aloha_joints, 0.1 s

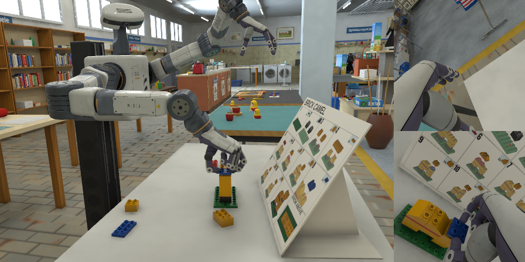R joints 66 77 -69 85 89 -51 -5, 580 -493 84, -1 2 -100, 98 19 0, 16, tips 18 25 107, 18 67 108, 6 45 63, -10 42 56, -22 42 51. L joints 112 8 -73 66 70 -97 55, 630 -11 408, 0 0 -100, -100 0 0, 96, tips 15 12 123, 21 -106 124, 4 -106 125, -13 -107 122, -28 -104 102. Torso joints 588. Base. Camera 715 -1287 383, -25 94 -22, 97 25 -4
[1.948, 0.138, -1.275, 1.149, 1.221, -1.688, 0.951, 1.00, 0.015, 0.012, 0.123, 0.021, -0.106, 0.124, 0.004, -0.106, 0.125, -0.013, -0.107, 0.122, -0.028, -0.104, 0.102, 1.157, 1.337, -1.205, 1.478, 1.554, -0.883, -0.088, 0.16, 0.018, 0.025, 0.107, 0.018, 0.067, 0.108, 0.006, 0.045, 0.063, -0.010, 0.042, 0.056, -0.022, 0.042, 0.051, 0.588, 0.000, 0.000, 0.000]

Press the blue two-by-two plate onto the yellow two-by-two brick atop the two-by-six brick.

[1.948, 0.136, -1.276, 1.147, 1.220, -1.687, 0.950, 1.00, 0.015, 0.012, 0.123, 0.021, -0.106, 0.124, 0.004, -0.106, 0.125, -0.013, -0.107, 0.122, -0.028, -0.104, 0.102, 1.154, 1.337, -1.207, 1.482, 1.549, -0.880, -0.081, 0.01, 0.018, 0.036, 0.102, 0.019, 0.056, 0.103, 0.006, 0.045, 0.063, -0.010, 0.043, 0.056, -0.021, 0.042, 0.050, 0.588, 0.000, 0.000, 0.000]
